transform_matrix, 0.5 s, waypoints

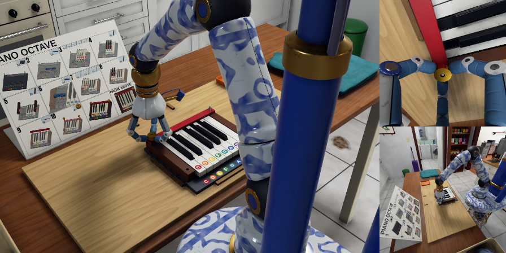R 517 -42 68, 0 0 -100, -70 71 0, 24, tips 0 -20 133, 17 10 133, -17 10 133. Base. Camera -242 447 765, 62 -51 -59, -65 -76 -2
matrix: -0.713 -0.701 -0.003 0.517 -0.701 0.713 0.000 -0.042 0.002 0.003 -1.000 0.068; gripper: 0.024; thumb: 0.000 -0.020 0.133; index: 0.017 0.010 0.133; middle: -0.017 0.010 0.133
base: 0.000 0.000 0.000

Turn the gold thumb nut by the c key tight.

matrix: -0.563 -0.826 -0.004 0.518 -0.826 0.563 -0.001 -0.041 0.003 0.002 -1.000 0.068; gripper: 0.005; thumb: 0.000 -0.010 0.126; index: 0.002 0.002 0.122; middle: -0.003 0.002 0.122
